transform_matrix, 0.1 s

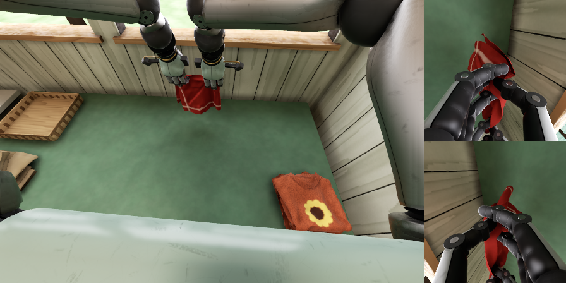R 663 38 290, 42 -5 -91, -91 2 -42, 0, tips 0 -7 142, 23 -13 140, 0 10 149, -23 -1 145. L 666 172 292, 42 -5 -90, 91 -2 42, 0, tips 0 6 142, 23 9 140, 0 -10 149, -23 5 144. Base. Head 5 57. Camera 126 7 702, 54 4 -84, 8 -100 0
right matrix: -0.036 -0.906 0.421 0.663 -0.999 0.018 -0.046 0.038 0.035 -0.423 -0.906 0.290; gripper: 0.000; thumb: 0.000 -0.007 0.142; index: 0.023 -0.013 0.140; middle: 0.000 0.010 0.149; ring: -0.023 -0.001 0.145
left matrix: 0.034 0.905 0.423 0.666 0.999 -0.016 -0.046 0.172 -0.035 0.424 -0.905 0.292; gripper: 0.000; thumb: 0.000 0.006 0.142; index: 0.023 0.009 0.140; middle: 0.000 -0.010 0.149; ring: -0.023 0.005 0.144
base: 0.000 0.000 0.000
head: 0.079 1.000

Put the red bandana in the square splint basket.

right matrix: -0.115 -0.887 0.447 0.664 -0.993 0.093 -0.071 0.043 0.022 -0.452 -0.892 0.292; thumb: 0.000 0.013 0.130; index: 0.023 -0.014 0.139; middle: 0.000 -0.011 0.139; ring: -0.023 -0.009 0.140
left matrix: 0.114 0.883 0.456 0.679 0.993 -0.092 -0.071 0.177 -0.021 0.461 -0.887 0.295; thumb: 0.000 -0.013 0.131; middle: 0.000 0.013 0.139; ring: -0.023 0.014 0.139
head: 0.078 0.998
